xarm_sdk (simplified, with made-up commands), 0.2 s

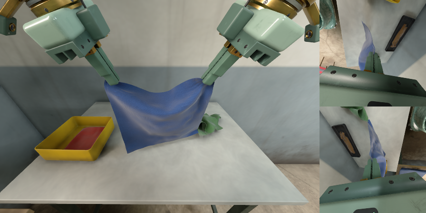R 465 -111 1171, 33 34 -88, -94 0 -35, 2. L 466 107 1171, 33 -26 -91, 94 1 34, 2. Base. Head 0 32. Camera 226 0 1242, 85 0 -52, 0 -100 0
right.set_servo_cartesian([465.3, -110.9, 1171.4, -158.5, 18.6, -82.9])
right.set_gripper_position(15)
left.set_servo_cartesian([466.0, 107.2, 1170.6, 159.3, 14.0, 85.1])
left.set_gripper_position(13)
base.move(0.0, 0.0, 0.0)
head.move(0.0, 31.6)

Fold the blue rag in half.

right.set_servo_cartesian([465.3, -110.9, 1171.5, -158.5, 18.6, -82.9])
right.set_gripper_position(17)
left.set_servo_cartesian([466.2, 107.3, 1170.4, 159.3, 14.0, 85.1])
left.set_gripper_position(0)
base.move(0.2, 0.0, 0.0)
head.move(-0.1, 31.6)
